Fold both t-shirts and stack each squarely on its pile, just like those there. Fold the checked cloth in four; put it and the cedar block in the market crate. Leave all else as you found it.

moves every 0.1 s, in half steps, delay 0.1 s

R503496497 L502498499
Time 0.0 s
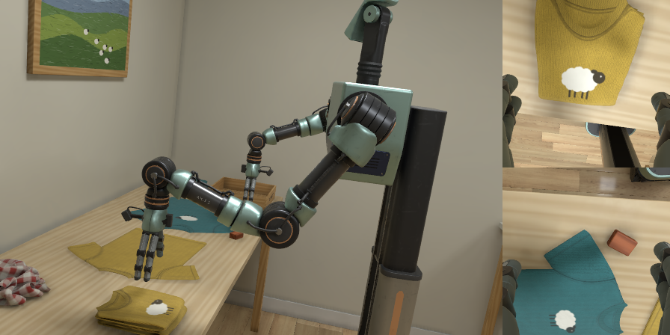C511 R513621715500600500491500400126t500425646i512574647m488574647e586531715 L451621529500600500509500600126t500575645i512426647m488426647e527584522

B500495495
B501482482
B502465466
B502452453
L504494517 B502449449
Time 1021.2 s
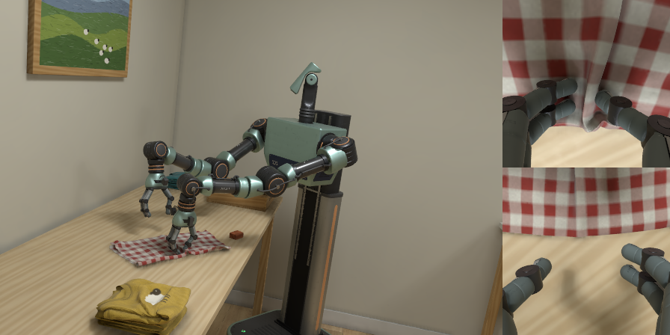C511 R427636681515597481423500436069t500456646i512542647m488542647e474602745 L456655642497600503576501565009t500512642i512487644m488485644e530592675

Lt500489496i500510497m500510498
Lt500496500i500504500m500505500
L507504505t500500501i500501501m500502501
L505506503t500502502i500500501m500500501
L505508503t500503502i500499501m500499501
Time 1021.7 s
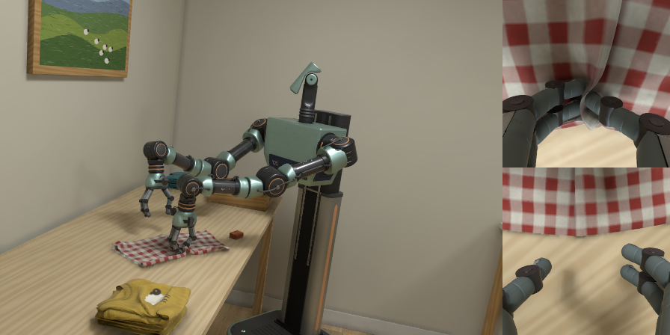C511 R427636681515597481423500436069t500456646i512542647m488542647e474602745 L456656642497600503576501565000t500508641i512491644m488490644e530592675

Lt500503502
Lt500505503i500497502m500497503
Lt500506503i500496502m500495503
Lt500502502i500499501m500498502
L507508505t500497499i500504499m500502500
Lt500493498i500507498m500505499
Lt500487494i500511495m500509496
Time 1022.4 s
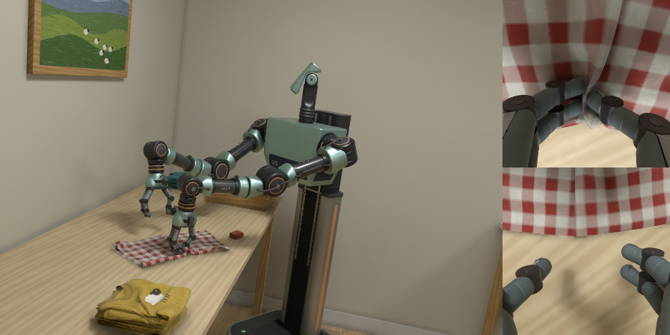C511 R427636681515597481423500436069t500456646i512542647m488542647e474602745 L456655642497600503576501565000t500508642i512492645m488491644e530592675

Lt500487494i500511495m500510496
Lt500483490i500514493m500514494
Lt500482490i500515493
Lt500482490i500516493m500514494
hold
hold
Lm500514494
Lt500482490
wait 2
R502500499 L508506504503500500500
R503504497501500502500 L508506504505500503500
R505506493503500503500 L507504502507500505500
R508508491503500503500 L507502502509500508500m500514494
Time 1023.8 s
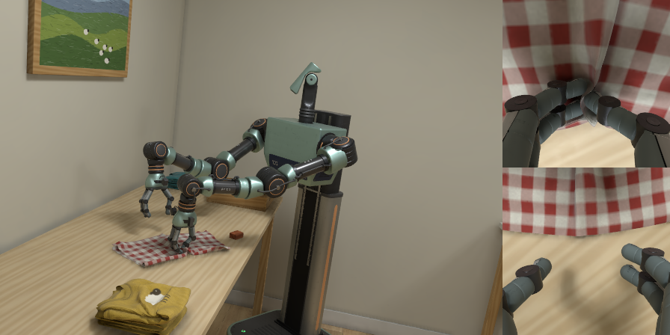C511 R427637681515597482423500436069t500456646i512542647m488542647e475602744 L456655642495600505576501565000t500506642i512493645m488492644e531594675

R510510487505500503500 L507500502512500508500t500482490i500516492
R510514487505500503500 L507498502513500510500
R511514486504500505500 L507498502514500511500
R511514486505500506500 L506498501516500513500
R513512484507498505500 L507496499516500513500
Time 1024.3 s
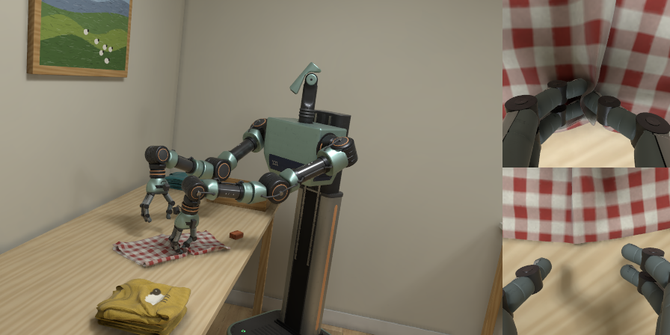C511 R429641677512598486423500436069t500456646i512542647m488542647e477601741 L457655642487598515576500565000t500506642i512493645m488493644e535599672

R513512481507498505500 L506496501516500513500
R515512480505500506500 L506498501516500513500
R516512482505500506500 L506498501514500511500
R516512482507500505500 L506498501513500510500
R516514482507500505500 L506498501509500508500t500482490
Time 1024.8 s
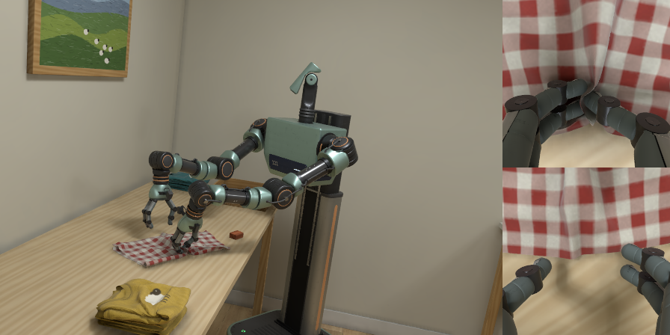C511 R432644672507599492424500435069t500456646i512542647m488542647e480597736 L457654642477593528576500565000t500506642i512493645m488493644e538602669

R516514482507500505500 L504498502507500505500
R516514485504500505500
R513512487504500505500
R512512490504500505500
R511506494
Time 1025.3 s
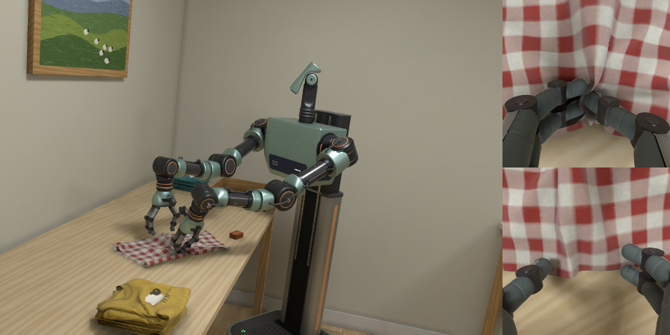C511 R435649667503600497424501435069t500456646i512542647m488542647e482593733 L457654642474591532576500565000t500506642i512493645m488493644e539602668

R507504497501500502500
hold
hold
R503498503
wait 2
R503500503
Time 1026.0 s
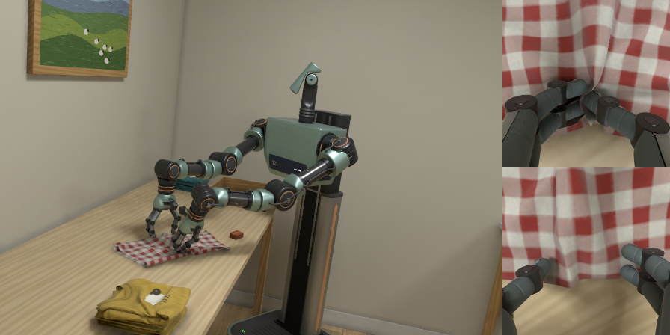C511 R436650666502600498424500436069t500456646i512542647m488542647e482592732 L457654642474591531576499565000t500506642i512493645m488493644e539602668

R504504505501500502500
R504508505
R505508503
R505508503
R505508503
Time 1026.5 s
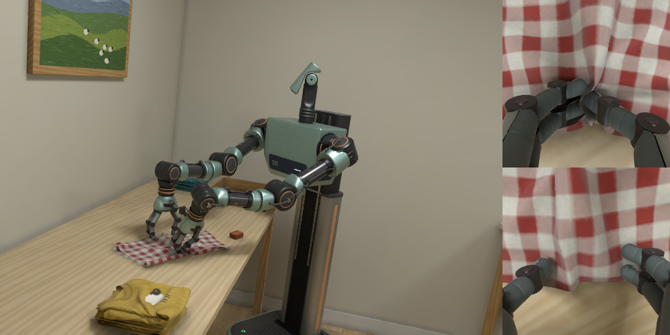C511 R437652666502600499424500436069t500456646i512542647m488542647e483593732 L457654642474591531576499565000t500506642i512493645m488493644e539602668

R504508502
R506506501
Lm500514493
hold
hold
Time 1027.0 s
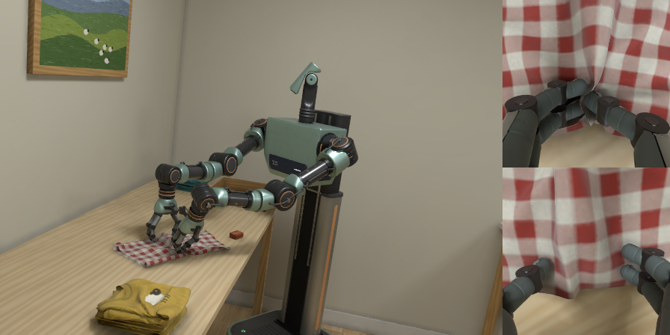C511 R437654666502600499424500436069t500456646i512542647m488542647e483593732 L457654642474591531576499565000t500506642i512493645m488493644e539602668

hold
hold
R502496506
R503496507
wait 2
R503498503500498500500
hold
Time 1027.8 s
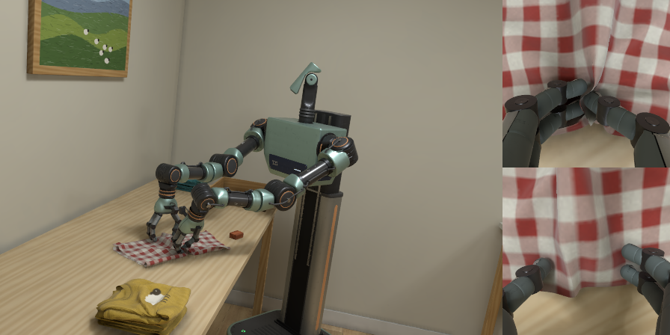C511 R437653666502600499424500435069t500456646i512542647m488542647e483594732 L457654642474591531576499565000t500506642i512493645m488493644e539602668

R503502503
R503504503
R503506503
R503506503
R503508503
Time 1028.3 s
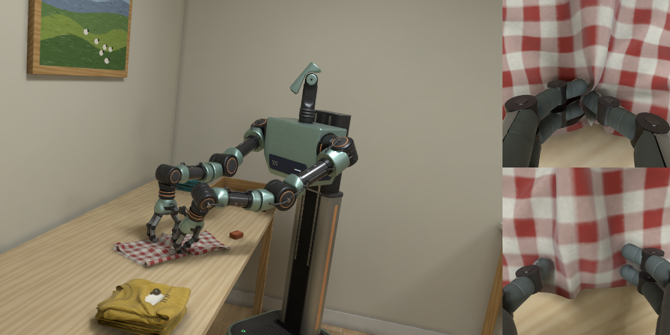C511 R437654666501600498424500435069t500456646i512542647m488542647e483594732 L458654642474591531576500565000t500506642i512493645m488493644e539602668

R504508505
Rt500501500
hold
hold
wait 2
R504508505500500500500
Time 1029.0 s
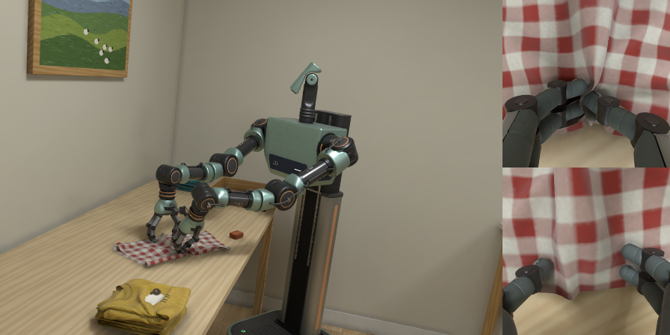C511 R437655666501600498424499435069t500456646i512542647m488541646e483594732 L458654642474591531576500565000t500506642i512493645m488493644e539602668

hold
Rm500502501
hold
R504506505
Rm500502501
Rt500501500
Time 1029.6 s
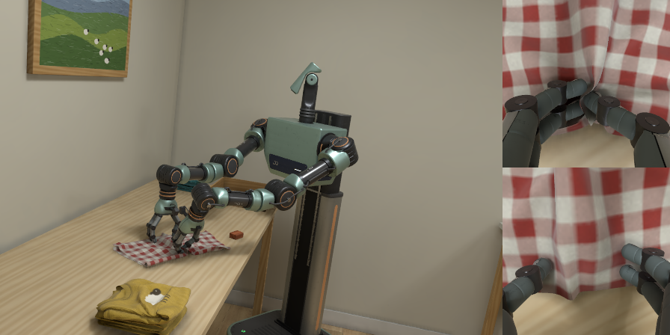C511 R437655666500600498424499435069t500456646i512542647m488542647e483595732 L458654642474591531576500565000t500506642i512493645m488493644e539602668

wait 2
Rt500503500i500498500m500498500
Rt500508500i500494500m500494500
R504508505t500516498i500488499m500488499
Rt500523495i500483497m500482497
Rt500521495i500483497m500481497
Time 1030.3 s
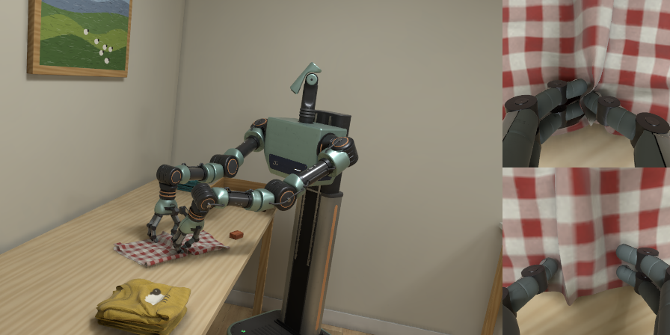C511 R437655666500600498424499435044t500471644i512532646m488533645e484595732 L458654642474591531576500565000t500506642i512493645m488493644e539602668

Rt500511498i500489499m500487499
Rt500503500i500495500m500495500
Rt500493503i500504501m500504502
R504504505500500500500t500485504i500510502m500511503
Rt500484503i500512502m500513503
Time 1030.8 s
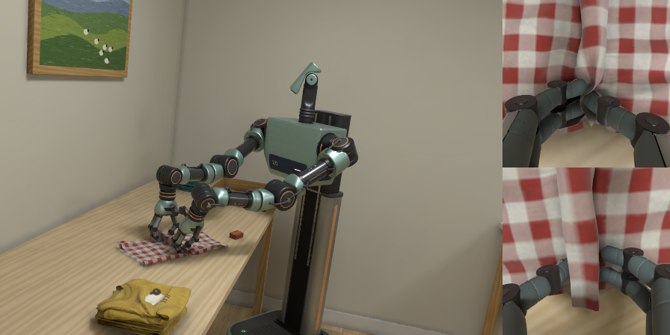C511 R437655666500600498424499435027t500478643i512523645m488522644e484595733 L458654642474591531576499565000t500506642i512493645m488493644e539602668

Rt500486503i500511502m500513503
R504506505t500488502i500508501m500511502
Rt500491501i500506500m500509501
Rt500493501i500502500m500508501
Rt500502500i500498500m500499500
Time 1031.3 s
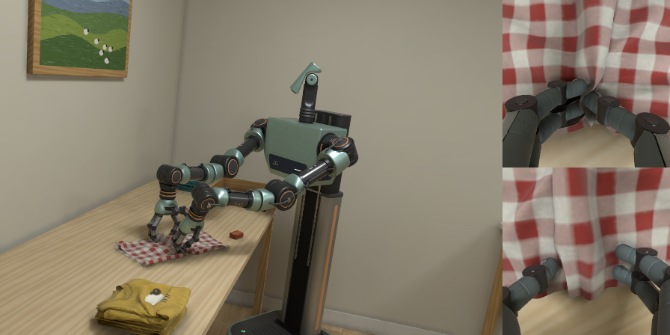C511 R437655666500600498424498435056t500463645i512537647m488535646e484595733 L458654642474591531576500565000t500506642i512493645m488493644e539602668

Rt500510498i500492499m500492499
Rt500519496i500486498m500485498
Rt500526492i500480495m500479495
Rt500523492i500481495m500480495
R504506505t500512497i500488498m500487498
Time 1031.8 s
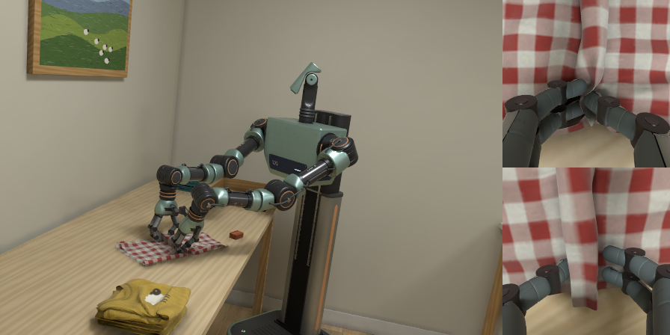C511 R437655666500600498424498435018t500485640i512520643m488519643e484595733 L457654642474591532576499565000t500506642i512493645m488493644e539602668

Rt500502501i500496500m500496500
Rt500492505i500504503m500505503
Rt500486506i500509503m500511504
Rt500485506i500511504m500512505
R504506505500500500500i500509503
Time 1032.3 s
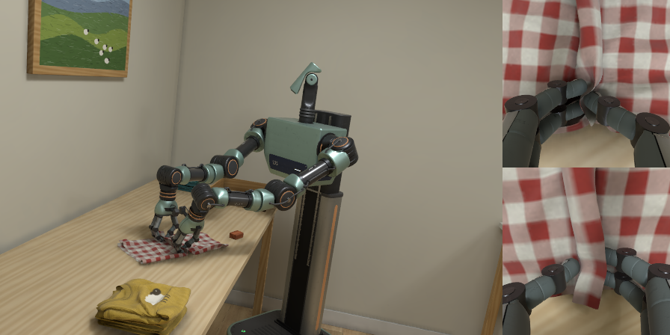C511 R437655666500600497424498435017t500483643i512518644m488517644e484595733 L458654642474591531576500565000t500506642i512493645m488493644e539602668

Rt500491503i500506502m500508503
R504510505500500500500t500498501i500500501m500502501
Rt500503500i500496499m500498500
Rt500509498i500492498m500494499
R502508506500500500500t500516495i500487496m500488497
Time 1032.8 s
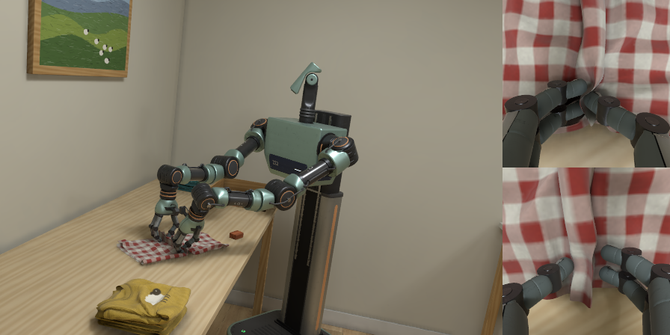C511 R437655666499600497424498435023t500480644i512521646m488520646e484596733 L458654642474591531576500565000t500506642i512493645m488493644e539602668

R502508506498500501500t500520491i500484494m500484494
Rt500515494i500487496m500487496
Rt500509497m500491498
R503504503t500505499i500494499m500493499
R503506503500500500500t500507497i500493498m500492498
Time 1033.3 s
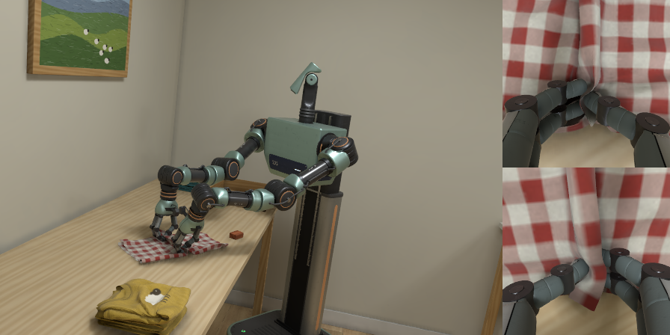C511 R437655666498600496424496435000t500494641i512510643m488510643e485598733 L458654642474591531576500565000t500506642i512493645m488493644e539602668

R504508505t500507497i500493498m500492498
R504508505t500510496i500491497m500490497
hold
Rt500515493i500488495m500486495
Rt500516491i500487494m500485494
Ri500486494
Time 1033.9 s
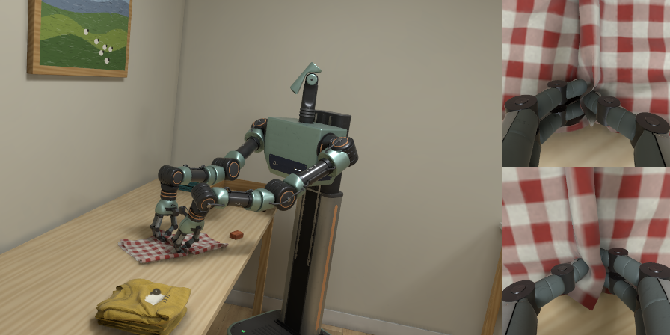C511 R437655666498600496424496435000t500494641i512509644m488510644e485598733 L458654642474591531576500565000t500506642i512493645m488493644e539602668

R504508505
Rm500485494
hold
hold
Rt500516491
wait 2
R504506505500500497500 L501496502
R504504505499500496500 L501492502
R504500505498500494500i500486494 L501486502497500500500
R504498505495500494500 L500480503496500498500
R504492505495500494500m500485494 L500476503496500495500
